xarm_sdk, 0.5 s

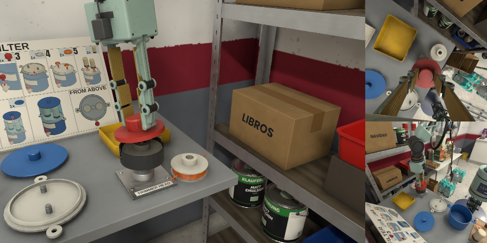R 606 -495 159, -15 -5 -99, -91 -38 16, 51. Camera 46 -275 423, 78 -47 -42, -51 -86 1
arm.set_servo_cartesian([606.5, -495.3, 158.9, 170.6, 0.5, -67.5])
arm.set_gripper_position(245)

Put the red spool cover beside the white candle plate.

arm.set_servo_cartesian([667.1, -435.2, 175.0, 173.9, 0.5, -63.7])
arm.set_gripper_position(188)
